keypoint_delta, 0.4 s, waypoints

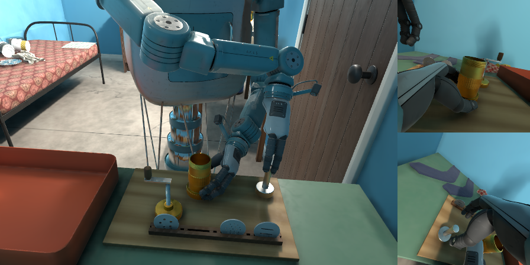R 187 368 519, 0 100 0, -30 0 -95, 64, tips 15 8 125, 21 86 126, 4 86 125. L 20 462 527, -78 53 -33, -26 21 94, 59, tips 18 -14 125, 21 -91 125, 4 -85 127. Base. Camera 490, 2 51 86, 100 -3 0

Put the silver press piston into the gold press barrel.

R500522501492499479506499521t500513500i500490500m500490500 L500500500504497485496504514t500484498i500500500m500515498 B500500500
